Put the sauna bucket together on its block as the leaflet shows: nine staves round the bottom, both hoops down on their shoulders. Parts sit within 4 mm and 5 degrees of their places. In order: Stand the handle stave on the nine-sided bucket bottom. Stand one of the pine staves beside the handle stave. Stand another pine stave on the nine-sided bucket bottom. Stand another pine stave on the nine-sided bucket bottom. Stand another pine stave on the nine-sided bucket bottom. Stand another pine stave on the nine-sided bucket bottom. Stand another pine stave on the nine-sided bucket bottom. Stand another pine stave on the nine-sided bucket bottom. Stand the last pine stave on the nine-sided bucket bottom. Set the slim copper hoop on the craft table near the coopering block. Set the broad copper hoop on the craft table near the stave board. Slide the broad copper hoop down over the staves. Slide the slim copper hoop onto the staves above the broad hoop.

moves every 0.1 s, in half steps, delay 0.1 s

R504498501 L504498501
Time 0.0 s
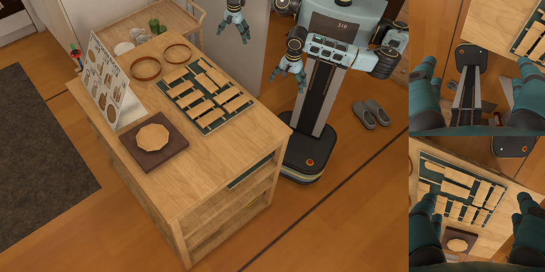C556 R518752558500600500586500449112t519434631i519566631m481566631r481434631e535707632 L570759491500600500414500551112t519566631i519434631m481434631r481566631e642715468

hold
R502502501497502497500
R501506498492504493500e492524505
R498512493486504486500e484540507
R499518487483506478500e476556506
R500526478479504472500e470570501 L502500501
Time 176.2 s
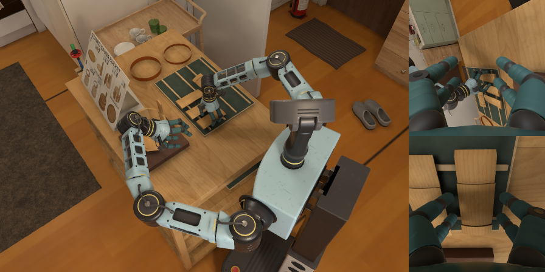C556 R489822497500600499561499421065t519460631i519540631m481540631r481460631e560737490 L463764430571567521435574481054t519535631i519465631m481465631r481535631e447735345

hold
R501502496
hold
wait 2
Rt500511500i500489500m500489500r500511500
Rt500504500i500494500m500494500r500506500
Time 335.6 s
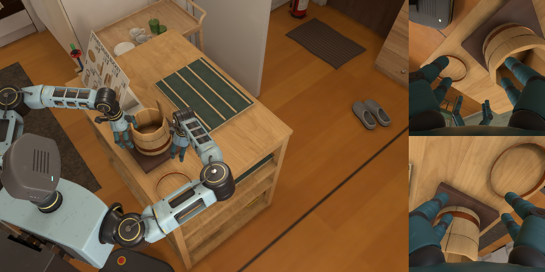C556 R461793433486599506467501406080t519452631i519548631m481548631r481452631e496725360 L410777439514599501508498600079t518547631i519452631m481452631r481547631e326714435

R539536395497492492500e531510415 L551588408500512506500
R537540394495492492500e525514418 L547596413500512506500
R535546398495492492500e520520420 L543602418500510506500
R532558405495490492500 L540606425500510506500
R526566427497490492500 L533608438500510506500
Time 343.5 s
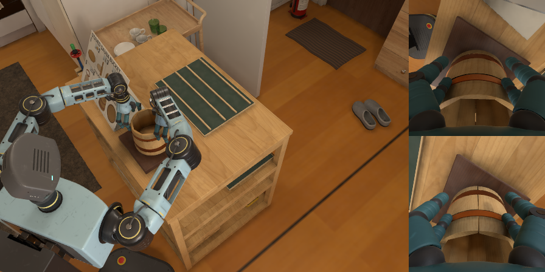C556 R443796460497600501461500408080t519452631i519548631m481549631r481451631e469727387 L402796477503600499539500592080t518548631i519452631m481451631r481548631e336728437

hold
hold
R504498495m500491501r500510501 L492498499
R517494489 L480494503
R527480485 L468478499500492500500
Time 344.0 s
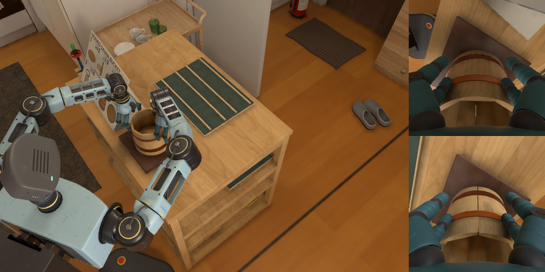C556 R444796460497600501462500408080t519452631i519548631m481547631r481452631e469727387 L402796477503600499539500592080t518548631i519452631m481453631r481547631e336729437

R533460481 L461456491500482500500m500507500
R536432480m500502500r500498500 L452430479500470500500m500497499r500502500
R538410478m500507500r500493500 L448412469500462500500m500493499r500506500
R538402478m500507499r500492499 L447404465498460499500m500492499r500507500
R535406481m500505499 L450406463498460499500
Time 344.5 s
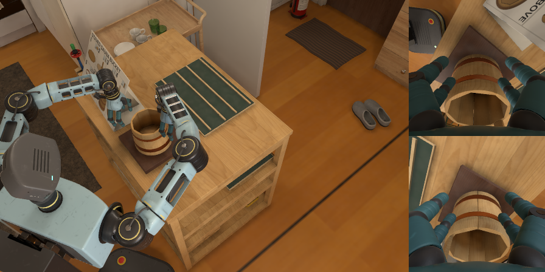C556 R451785457497600502461501408080t519452631i519548631m481544632r481456632e475723383 L394786475504600500524499597080t518548631i519452631m481456631r481544631e326724438

R530424484 L460422471498468499500m500497500r500503500
R521444489 L470442478497476501500
R512466492m500501500 L482466486497486501500
R506482496
hold
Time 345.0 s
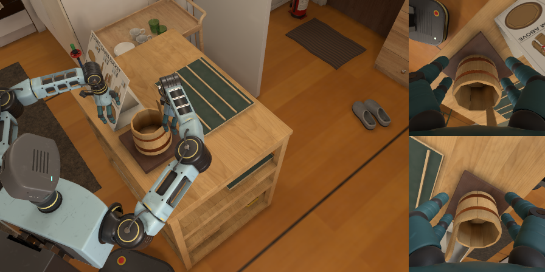C556 R455773455497600502461500408080t519452631i519548631m481548631r481452631e478717380 L387773470504600500506500600080t518548631i519452631m481452631r481548631e316717436

hold
hold
hold
hold
R500500496 L501498496
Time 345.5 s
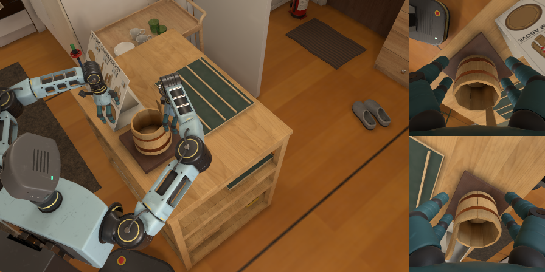C556 R456772455497600501461500408080t519452631i519548631m481548631r481452631e478717379 L387773470504600499505500600080t518548631i519452631m481452631r481548631e316717436

R501500496
hold
R501500496
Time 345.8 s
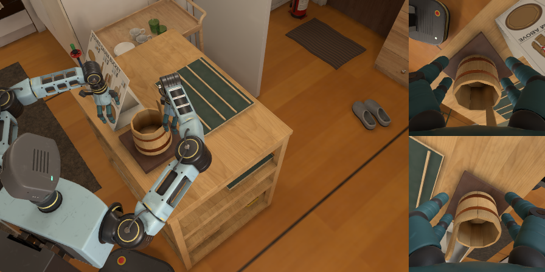C556 R456772455497600501461500408080t519452631i519548631m481548631r481452631e478717379 L387773470504600499505500600080t518548631i519452631m481452631r481548631e316716436

hold
hold
hold
hold
hold
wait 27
done
